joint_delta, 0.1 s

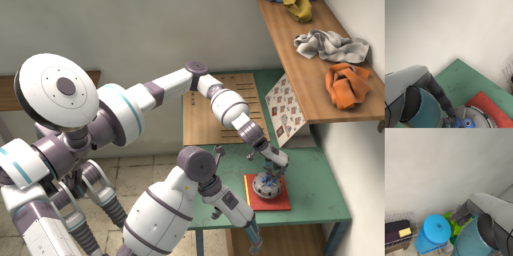R joints 108 14 -58 105 52 -114 70, 687 100 458, 0 1 -100, 100 0 0, 119, tips 21 -14 152, 30 130 154, 6 130 155. L joints -9 75 25 120 43 -69 62, 560 581 130, 1 -1 -100, -84 -54 0, 0, tips 18 -46 153, 27 -70 155, 9 -55 88. Torso joints 474. Base. Camera 959 -336 1351, -50 52 -69, 75 66 -4

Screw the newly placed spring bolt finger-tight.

Rt500500500 L500501499499501500500500t500487497i503513496m500500500 B500500500
